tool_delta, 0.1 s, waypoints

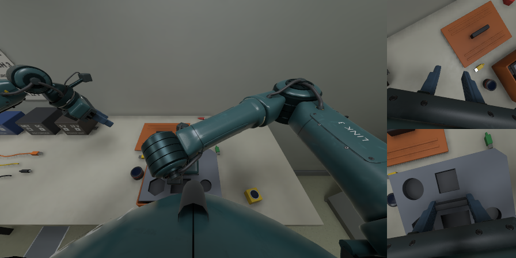R -39 380 190, 5 94 34, 100 -5 -1, 59. L -332 329 366, 30 90 30, 71 -1 -70, 43. Base. Head 0 46. Camera 496, 0 72 70, 100 0 0

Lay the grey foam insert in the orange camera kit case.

R497497501500500500489 L500500500 B500500500 E501499
